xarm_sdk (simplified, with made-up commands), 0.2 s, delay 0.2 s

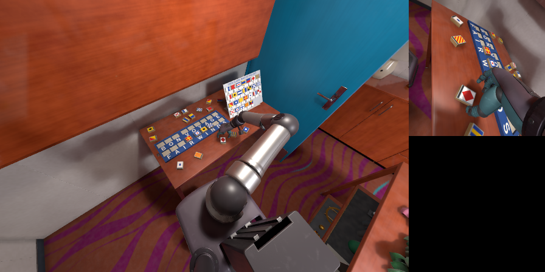R 471 -307 59, 2 -1 -100, 50 87 0, 44, tips 15 6 124, 15 87 125, 6 43 74, -10 40 66, -21 39 60. Base. Camera 6 115 901, 52 -29 -81, -48 -88 0
arm.set_servo_cartesian([471.0, -307.5, 59.5, 180.0, 1.2, 150.2])
arm.set_gripper_position(391)
arm.move_thumb(15.1, 6.2, 124.4)
arm.move_index(14.9, 87.5, 125.4)
arm.move_middle(6.0, 43.3, 74.1)
arm.move_ring(-9.9, 40.2, 65.5)
arm.move_little(-21.5, 38.9, 59.5)
base.move(0.0, 0.0, 0.0)

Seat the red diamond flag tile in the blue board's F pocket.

arm.set_servo_cartesian([467.1, -309.7, 47.8, 180.1, 0.1, 151.3])
arm.move_thumb(15.0, 5.9, 124.4)
arm.move_index(14.9, 88.1, 125.3)
arm.move_middle(6.6, 43.7, 73.8)
arm.move_ring(-9.9, 40.2, 66.5)
arm.move_little(-21.3, 38.9, 59.6)
